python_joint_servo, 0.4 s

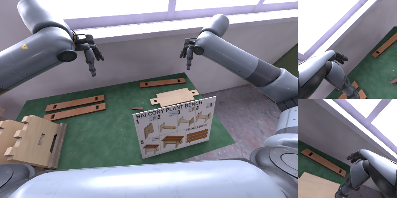R joints 49 69 -38 112 57 -77 50, 629 -246 1099, -1 0 -100, 100 0 -1, 96, tips 17 -13 122, 29 106 123, 6 107 125, -18 107 121. L joints 47 79 -29 132 66 -85 60, 537 216 1157, 0 0 -100, -100 0 0, 96, tips 17 13 122, 29 -106 123, 6 -107 125, -18 -107 121. Torso joints 692. Base. Camera 123 -4 1438, 59 -3 -81, -6 -100 0
right.servo_j([0.856, 1.201, -0.665, 1.960, 1.000, -1.347, 0.868])
right.gripper.move(0.096)
right.move_thumb(0.017, -0.013, 0.122)
right.move_index(0.029, 0.106, 0.123)
right.move_middle(0.006, 0.107, 0.125)
right.move_ring(-0.018, 0.107, 0.121)
left.servo_j([0.818, 1.380, -0.501, 2.302, 1.153, -1.486, 1.050])
left.gripper.move(0.096)
left.move_thumb(0.017, 0.013, 0.122)
left.move_index(0.029, -0.106, 0.123)
left.move_middle(0.006, -0.107, 0.125)
left.move_ring(-0.018, -0.107, 0.121)
torso.move(0.692)
base.move(0.000, 0.000, 0.000)

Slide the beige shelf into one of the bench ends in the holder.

right.servo_j([0.725, 1.243, -0.658, 1.941, 0.979, -1.195, 0.782])
right.gripper.move(0.094)
right.move_thumb(0.017, -0.009, 0.123)
right.move_index(0.029, 0.102, 0.124)
right.move_middle(0.006, 0.102, 0.125)
right.move_ring(-0.018, 0.102, 0.121)
left.servo_j([0.992, 1.297, -0.476, 2.213, 1.320, -1.670, 1.173])
left.gripper.move(0.093)
left.move_thumb(0.017, 0.009, 0.123)
left.move_index(0.029, -0.100, 0.125)
left.move_middle(0.006, -0.102, 0.125)
left.move_ring(-0.018, -0.102, 0.121)
